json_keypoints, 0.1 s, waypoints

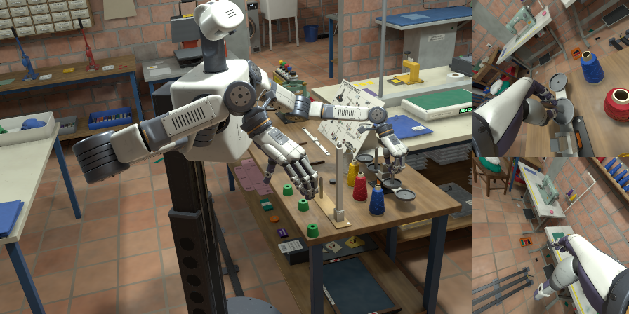R 359 -419 476, 0 -1 -100, 96 -29 0, 96, tips 15 -12 123, 21 106 124, 4 106 125, -13 107 122, -28 104 102. L 596 351 114, 0 0 -100, -71 70 0, 4, tips 16 -37 124, 23 -55 125, 6 -57 125, -10 -43 56, -22 -42 51. Base. Camera 549 -1262 976, -31 84 -44, 95 30 -10
{"right": {"points": [358.8, -418.5, 595.7, 303.3, -402.3, 475.6, 414.2, -436.2, 475.7], "thumb": [15.0, -12.0, 123.1], "index": [21.1, 105.7, 124.2], "middle": [4.0, 106.3, 125.3], "ring": [-12.5, 106.7, 121.6], "little": [-28.1, 104.4, 102.2]}, "left": {"points": [596.0, 350.7, 233.7, 587.5, 359.3, 113.7, 604.3, 342.6, 113.7], "thumb": [15.8, -37.2, 124.0], "index": [23.5, -54.9, 125.3], "middle": [6.2, -56.7, 124.8], "ring": [-10.0, -43.0, 55.8], "little": [-21.7, -41.5, 50.9]}, "base": [0.0, 0.0, 0.000]}

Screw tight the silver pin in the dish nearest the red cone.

{"right": {"points": [359.5, -419.3, 595.2, 303.8, -403.0, 475.2, 414.8, -436.9, 475.3], "thumb": [14.9, -12.0, 123.1]}, "left": {"points": [597.6, 350.0, 235.4, 597.4, 359.9, 115.4, 598.0, 339.9, 115.4], "thumb": [15.8, -53.3, 118.0], "index": [22.0, -48.0, 122.7], "middle": [5.9, -50.5, 122.0], "ring": [-10.3, -42.6, 55.8], "little": [-21.3, -41.5, 50.9]}, "base": [-0.1, 0.1, 0.000]}
